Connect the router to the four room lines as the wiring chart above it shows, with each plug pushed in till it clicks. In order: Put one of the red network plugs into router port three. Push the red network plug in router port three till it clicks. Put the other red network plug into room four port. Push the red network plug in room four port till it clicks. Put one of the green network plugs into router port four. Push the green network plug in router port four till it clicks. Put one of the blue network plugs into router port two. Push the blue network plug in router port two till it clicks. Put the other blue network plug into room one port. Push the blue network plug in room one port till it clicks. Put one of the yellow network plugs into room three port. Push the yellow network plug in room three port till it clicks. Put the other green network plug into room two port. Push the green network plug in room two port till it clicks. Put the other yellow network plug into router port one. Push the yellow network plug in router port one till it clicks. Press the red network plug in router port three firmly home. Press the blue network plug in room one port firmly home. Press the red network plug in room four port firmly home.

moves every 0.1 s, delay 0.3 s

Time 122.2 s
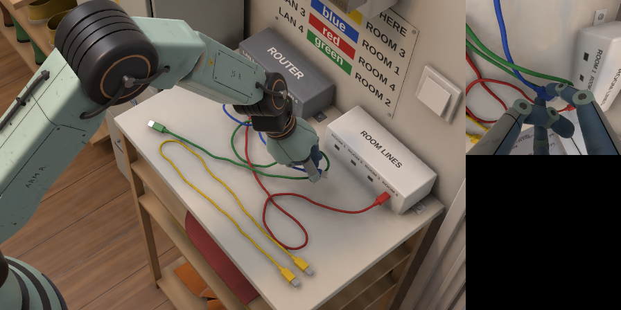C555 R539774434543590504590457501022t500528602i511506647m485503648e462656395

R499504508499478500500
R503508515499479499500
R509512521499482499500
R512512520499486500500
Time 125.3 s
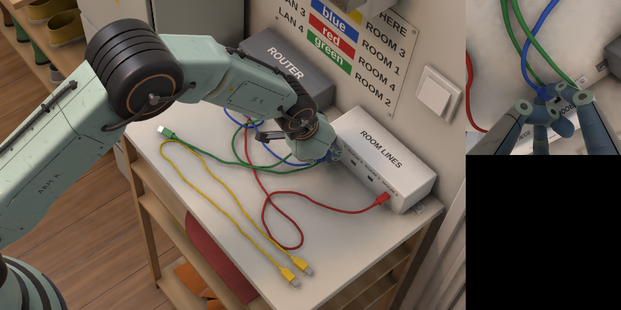C555 R546779445534591523550462577022t500528602i512506647m485502648e470665396

R503500502
R502499503
R502499502
hold
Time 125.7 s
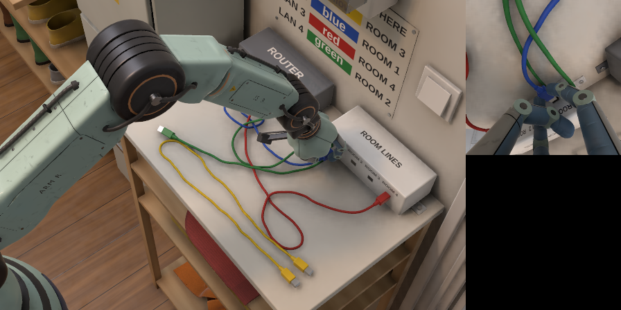C555 R548779446535591523547462579022t500528602i512506647m485501648e470665397

hold
hold
hold
R498501499
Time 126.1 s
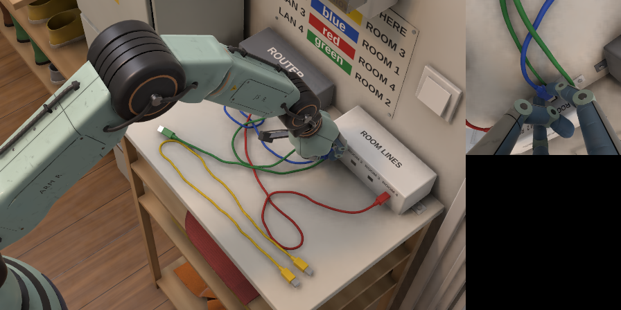C555 R548779447535591523547462579021t500528602i512506647m486500647e471666397

R496501497
R495500496
R496499496
R497500498
hold
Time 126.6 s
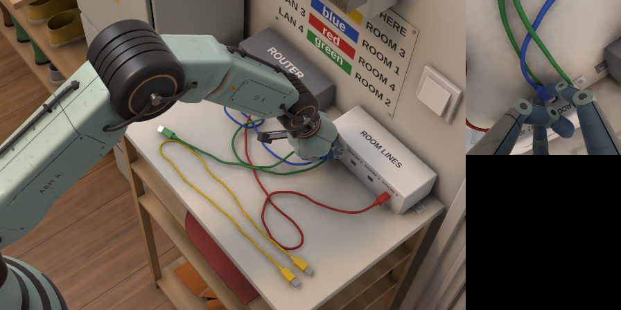C555 R547779446535591523547462579022t500528602i512506647m486500647e470665396

hold
hold
R502499500499495501500
R503499501499492502500
